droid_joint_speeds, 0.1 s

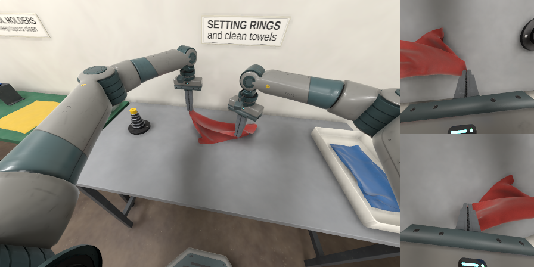R joints 94 22 -91 91 -87 90 -77, 638 -69 904, 1 0 -100, 55 83 1, 2. L joints 94 23 -90 60 92 -93 40, 772 192 925, 1 0 -100, -4 100 0, 3. Torso joints 620. Base. Camera 139 16 1350, 72 14 -68, 18 -98 0

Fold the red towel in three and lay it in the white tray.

[0.28, 0.09, 0.18, 0.00, 0.22, 0.26, -0.41, 1.00, 0.25, 0.14, 0.14, 0.42, 0.08, -0.25, 0.51, 0.97, 0.000, 0.000, 0.000, 0.00]
